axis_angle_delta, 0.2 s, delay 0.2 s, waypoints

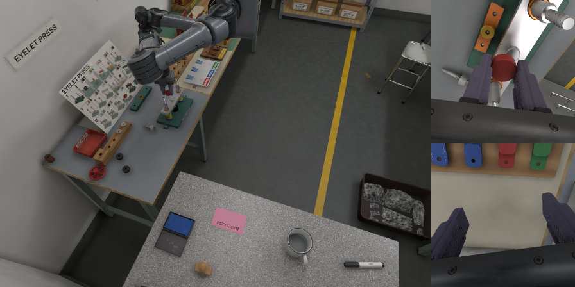R 516 -138 936, 0 0 -100, 0 100 0, 94. L 327 230 954, 0 1 -100, -100 -2 0, 30. Base. Camera -63 1172 1919, 9 -55 -83, -99 -12 -4

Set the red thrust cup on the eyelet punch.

right position: 0.0 0.0 0.0
left position: -1.6 0.1 -2.5; rotation: -0.84 0.54 -0.01 0.3; gripper: 2.0
base: 0.0 0.0 0.0
